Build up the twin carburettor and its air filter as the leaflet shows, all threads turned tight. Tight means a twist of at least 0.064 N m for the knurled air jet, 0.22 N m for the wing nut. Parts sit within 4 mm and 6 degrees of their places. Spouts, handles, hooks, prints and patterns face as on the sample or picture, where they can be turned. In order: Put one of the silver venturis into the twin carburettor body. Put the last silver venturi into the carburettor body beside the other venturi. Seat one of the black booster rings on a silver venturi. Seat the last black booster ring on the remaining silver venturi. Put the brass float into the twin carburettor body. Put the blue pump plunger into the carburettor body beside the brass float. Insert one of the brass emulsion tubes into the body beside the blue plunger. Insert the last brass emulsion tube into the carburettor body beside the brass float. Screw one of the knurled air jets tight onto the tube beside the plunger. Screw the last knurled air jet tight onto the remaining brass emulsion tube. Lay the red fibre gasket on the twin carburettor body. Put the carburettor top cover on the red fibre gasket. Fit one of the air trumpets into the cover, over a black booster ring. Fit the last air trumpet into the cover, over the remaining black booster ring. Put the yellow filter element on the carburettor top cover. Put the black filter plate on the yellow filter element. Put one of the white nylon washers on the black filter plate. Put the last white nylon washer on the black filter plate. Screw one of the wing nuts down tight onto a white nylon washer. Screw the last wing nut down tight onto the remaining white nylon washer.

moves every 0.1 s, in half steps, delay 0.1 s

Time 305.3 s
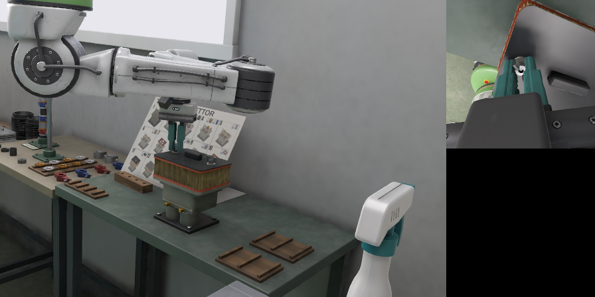C514 R475580554500600500597500474012e515524478

R501498502500612500500
R500498500500610500500e501500497
R500498500500610500500
R500498500500612500500
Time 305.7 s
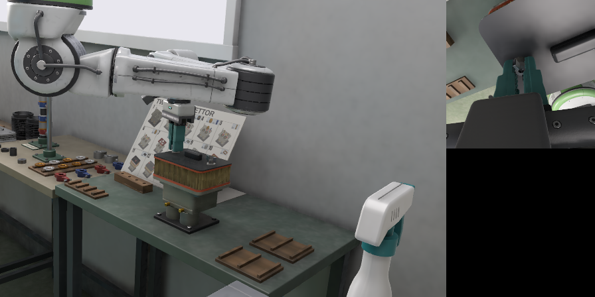C514 R475580554500600500539500408012e515525478

R500498500500606500500e500504500
R500498500500566500500
R500498500500526500500
hold
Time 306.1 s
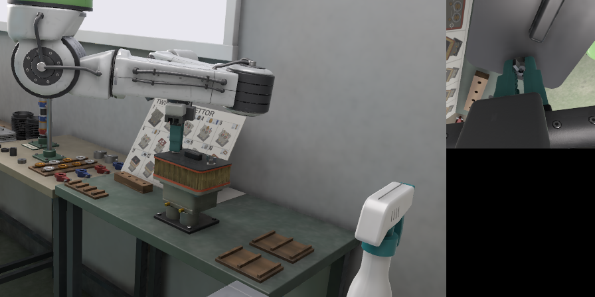C514 R475580554500600500482500402012e515526478

hold
R500498500500500500528
hold
hold
hold
